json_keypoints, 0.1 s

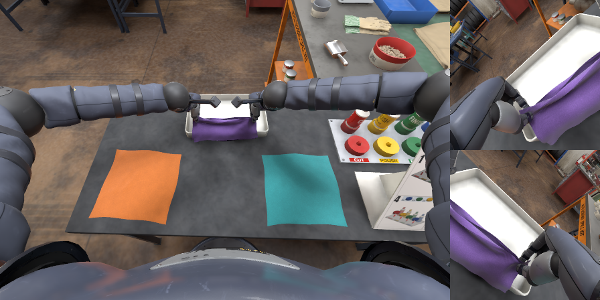R 588 -105 931, -4 0 -100, 99 15 -4, 0, tips 15 35 124, 17 50 125, 7 45 63, -10 43 56, -22 42 51. L 584 105 930, -5 0 -100, -99 9 5, 0, tips 16 -39 123, 16 -54 124, 7 -45 63, -10 -43 56, -22 -41 51. Base. Head 0 60. Camera 117 0 1503, 50 0 -87, 0 -100 0
{"right": {"points": [592.8, -105.1, 1050.8, 577.7, -106.9, 931.3, 597.4, -104.0, 930.4], "thumb": [14.6, 35.3, 123.8], "index": [17.2, 49.5, 124.9], "middle": [6.7, 45.1, 62.8], "ring": [-10.1, 43.0, 56.0], "little": [-21.9, 42.1, 50.9]}, "left": {"points": [589.6, 104.4, 1050.1, 574.0, 105.7, 930.7, 593.9, 103.8, 929.7], "thumb": [15.7, -39.0, 123.4], "index": [16.4, -53.9, 124.4], "middle": [6.8, -44.8, 63.0], "ring": [-10.1, -42.7, 55.8], "little": [-21.6, -41.3, 51.1]}, "base": [0.0, 0.0, 0.000], "head": [-0.001, 1.049]}

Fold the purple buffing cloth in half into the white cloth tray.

{"right": {"points": [598.9, -105.1, 1048.5, 582.7, -106.9, 929.2, 602.5, -104.0, 928.2], "thumb": [18.6, 62.6, 112.4], "index": [22.0, 23.6, 110.8], "middle": [6.7, 44.8, 63.3], "ring": [-10.3, 43.3, 55.9], "little": [-21.5, 42.1, 50.9]}, "left": {"points": [595.7, 104.4, 1046.8, 579.1, 105.7, 927.6, 598.9, 103.8, 926.5], "thumb": [18.8, -64.0, 112.2], "index": [21.5, -29.9, 112.2], "middle": [6.7, -44.5, 63.4], "ring": [-10.6, -42.2, 56.1], "little": [-20.9, -40.5, 51.8]}, "head": [-0.001, 1.047]}
